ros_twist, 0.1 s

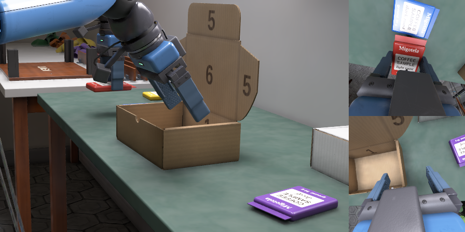R 403 -129 118, 57 4 -82, 5 -100 -1, 94. L 425 370 82, 0 0 -100, 4 -100 0, 70. Base. Camera 9 -995 300, 39 90 -21, 92 -39 2

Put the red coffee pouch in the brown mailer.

right_twist: {linear: {x: 0.000, y: 0.000, z: 0.000}, angular: {x: 0.00, y: 0.00, z: 0.00}}
right_gripper: {position: 0.094}
left_twist: {linear: {x: 0.009, y: -0.228, z: 0.018}, angular: {x: 0.00, y: 0.00, z: 0.00}}
left_gripper: {position: 0.068}
cmd_vel: {linear: {x: 0.000, y: 0.000}, angular: {z: 0.00}}
